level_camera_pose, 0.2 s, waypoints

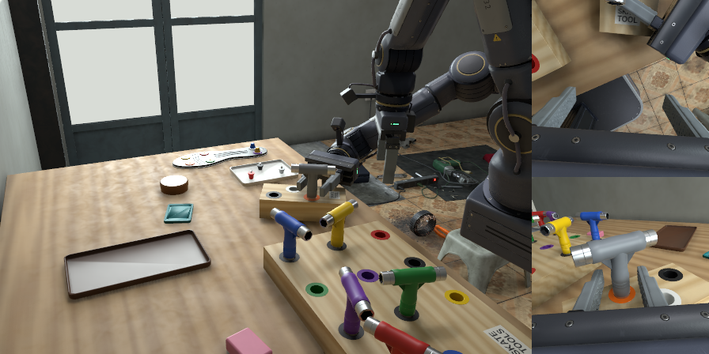R 101 436 910, -51 10 -85, -86 0 52, 42. L 246 384 906, 0 100 0, 11 0 99, 110. Camera 1264, 0 41 91, 100 -1 0
R525609477449510415414500552042 L562596477500600500511500599110

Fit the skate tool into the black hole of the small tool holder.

R525609478448511415415500552002
